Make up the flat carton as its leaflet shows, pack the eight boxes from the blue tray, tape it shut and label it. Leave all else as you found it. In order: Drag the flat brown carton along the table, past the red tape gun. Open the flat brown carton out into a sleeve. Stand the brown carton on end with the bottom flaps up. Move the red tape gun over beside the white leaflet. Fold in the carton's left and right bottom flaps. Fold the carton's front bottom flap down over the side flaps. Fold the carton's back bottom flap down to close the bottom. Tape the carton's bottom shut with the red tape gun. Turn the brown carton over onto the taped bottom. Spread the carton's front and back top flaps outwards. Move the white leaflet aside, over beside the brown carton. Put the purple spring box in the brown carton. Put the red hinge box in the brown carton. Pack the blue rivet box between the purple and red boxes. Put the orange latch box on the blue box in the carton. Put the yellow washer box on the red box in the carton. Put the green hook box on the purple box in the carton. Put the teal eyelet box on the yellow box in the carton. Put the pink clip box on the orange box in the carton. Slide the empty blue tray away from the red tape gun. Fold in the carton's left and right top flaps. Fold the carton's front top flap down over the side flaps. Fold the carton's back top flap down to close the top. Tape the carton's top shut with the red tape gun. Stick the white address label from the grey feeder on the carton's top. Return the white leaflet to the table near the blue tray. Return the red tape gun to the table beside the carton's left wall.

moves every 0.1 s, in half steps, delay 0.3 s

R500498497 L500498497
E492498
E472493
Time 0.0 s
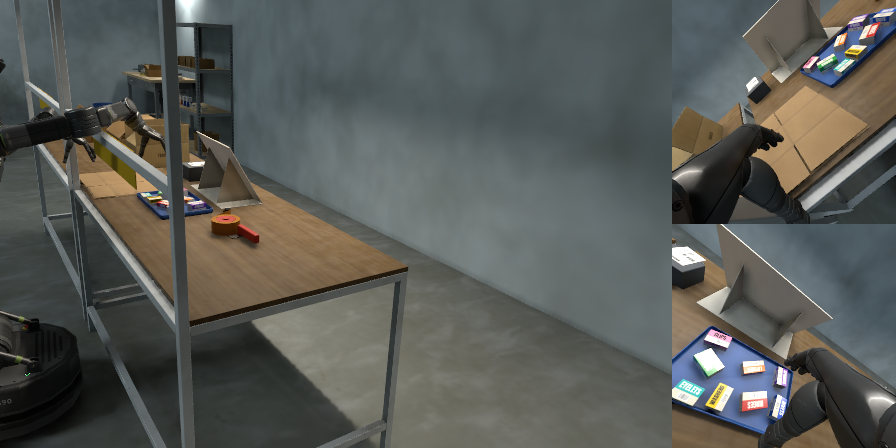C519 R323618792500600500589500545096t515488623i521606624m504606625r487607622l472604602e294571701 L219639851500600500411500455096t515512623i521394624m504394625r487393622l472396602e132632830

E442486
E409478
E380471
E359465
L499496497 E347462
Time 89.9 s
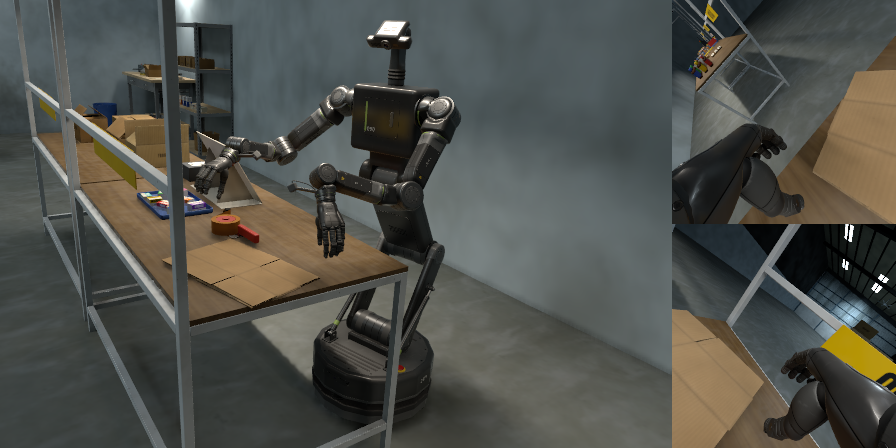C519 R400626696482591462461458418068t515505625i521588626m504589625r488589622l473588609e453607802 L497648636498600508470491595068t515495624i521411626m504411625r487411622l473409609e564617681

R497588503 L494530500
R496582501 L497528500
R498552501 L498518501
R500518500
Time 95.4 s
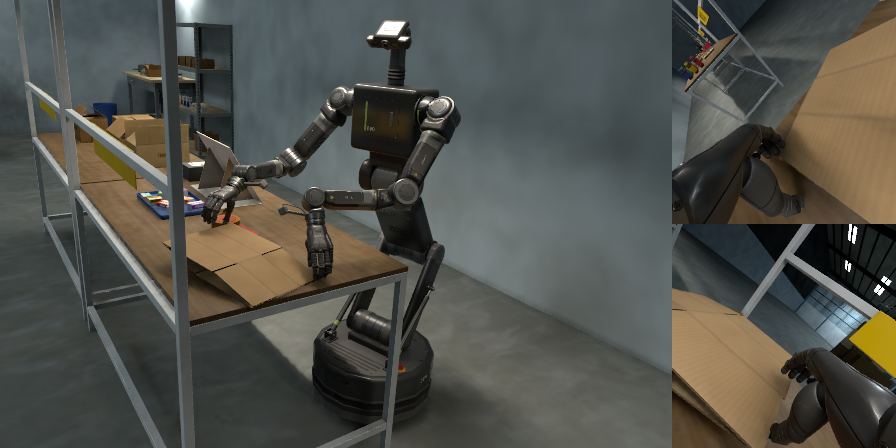C519 R407648689481591463462458417070t511503624i521588626m504589625r488589622l473588609e463617795 L490669641499600506477493597069t515495624i520408625m505414625r487411622l473409609e563616681

Rt516505499 L495504512504506502500
Rt515503499 Li501519500
Rt514502500
R518496487t513501500 L496504511504510502500i501519499
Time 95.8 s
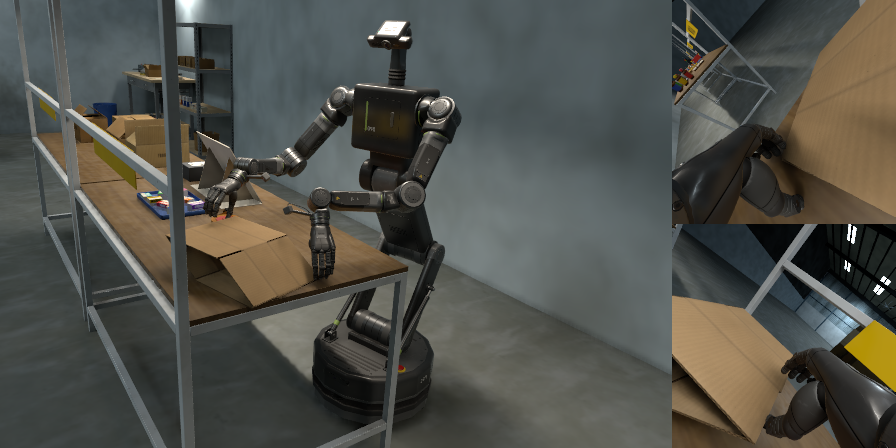C519 R409643688481591463462458418065t518509624i521588626m504589625r488589622l473589609e462617794 L492669640499600506485493599068t515495624i521410625m504414625r487411622l473409609e566617679

R528476478 L502504509504524502500
R539460469499500498500t512501500 L507504508504536502500
R548456464502496496500t512501500 L511504506505540503500
R550460460506492495500t511500500 L511504506507540505500e547502478
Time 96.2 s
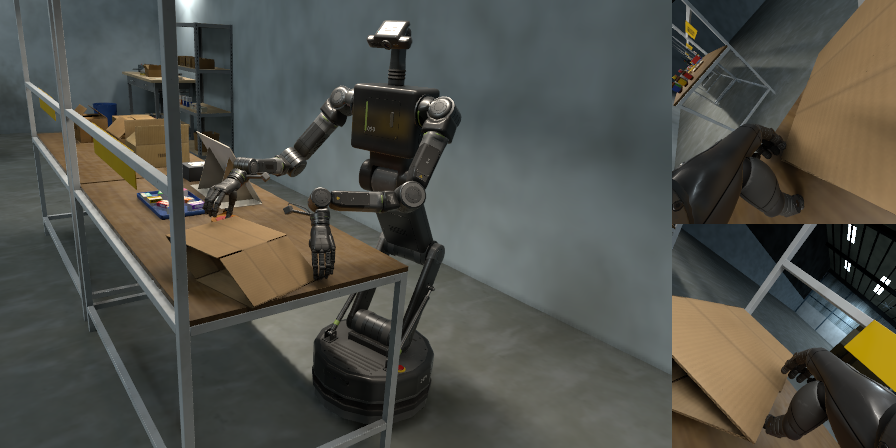C519 R409642688481591463462458418065t518508625i521588626m504589625r488589622l473589609e462617794 L492669640499600506487494599068t515495624i521411625m504412625r487411622l473409609e567617679

R550466457512486492500 L511502506507540505500
R551472455515484493500t510498500 L510502505508540506500
R553476454516482491500 L508502503508540509500i503512500
R554482456515482493500t508497500 L507500502508540509500i503509500
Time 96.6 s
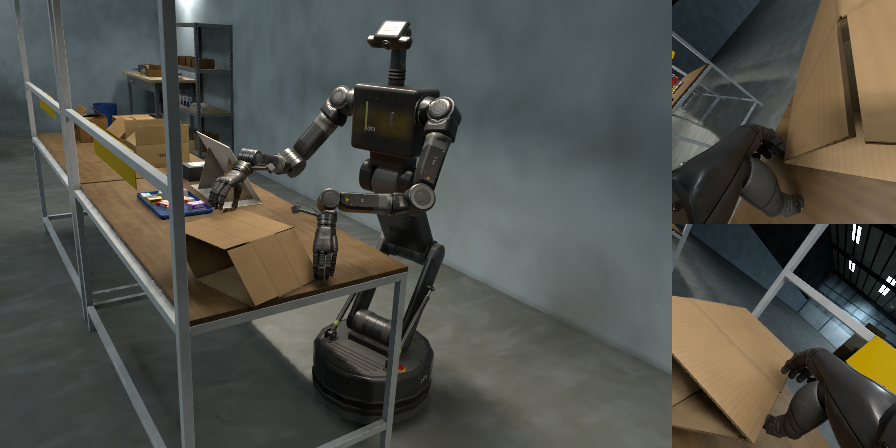C519 R415633682483592464464460415065t518508625i521588626m504589625r488589622l473589609e462616789 L495669639500600507509493599067t515495624i520414625m504412625r487411622l473409609e575618676

R550480457515482495500t503498499 L511500498505538509500i502502500
R554480458515482495500t502499499 L515498495505536509500i501497500
R552482460517484496500t494503500i500499500m500499500r500496500l500498500 L516498494504534510500i501495501
R553488457517484496500t492509501i500496500m500497500r500495500l500496500 L513498491502532509500i501493501
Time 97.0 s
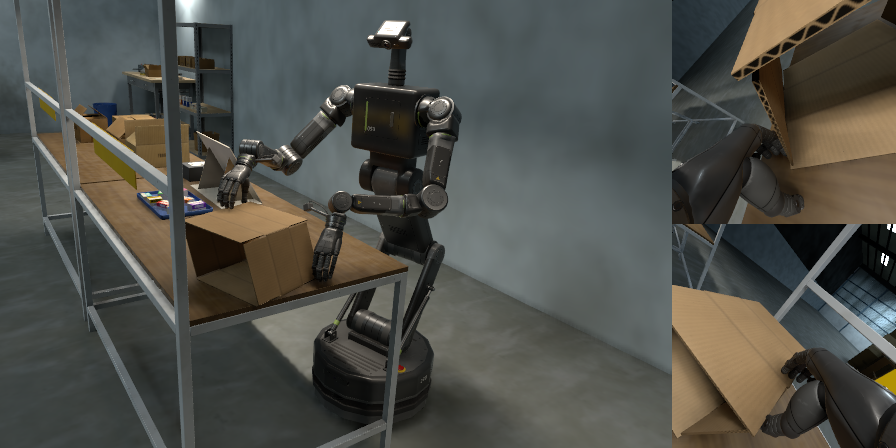C519 R425628673491596473473472408068t525506625i521588626m504588625r488589622l473589609e458612779 L497669639498599511534490593061t515495624i522426625m504412625r487411622l473409609e585618672

R553494457516482497500t492511501l500497500 L512500489501532507500i501492500
R553500457514486498500t496508500i500497500m500498500r500503500l499503499 L518498493501528504500i500492500
R550506460511492498500t499502500l499508498 L530494498i500492499
R551510458510498499500t500498499i500501500m500501500 L542486506i499494499m500499500
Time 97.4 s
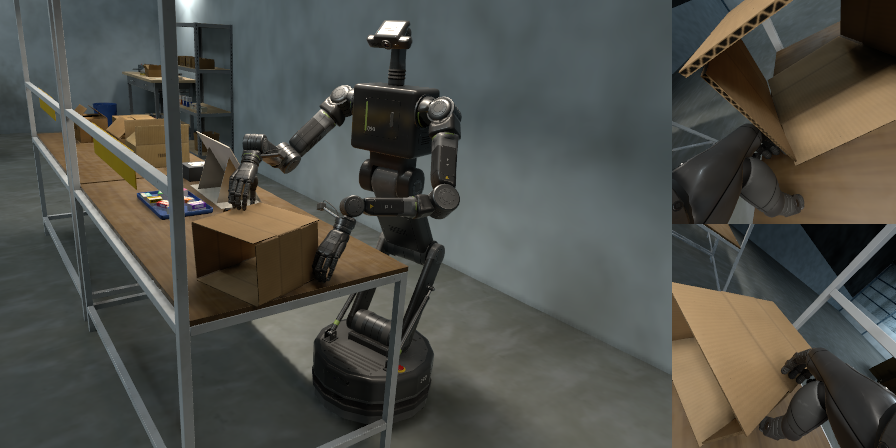C519 R435625665497599484484483403067t519506625i521587626m504588625r488586622l473585610e457607768 L499669638495599514556491582063t515495624i523421626m504412625r487411622l473409609e593616668

R550510460513500499500t500496500 L549476513i498496499
R550510460516500500500t500496500m500500501r500498500l499500500 L547466520i498499500
R548512458519500497500t500495500i500504500m500502500r500501500l500501500 L544460523e550486491
R547514459519500497500t500496500i500505500r500501500 L537452524
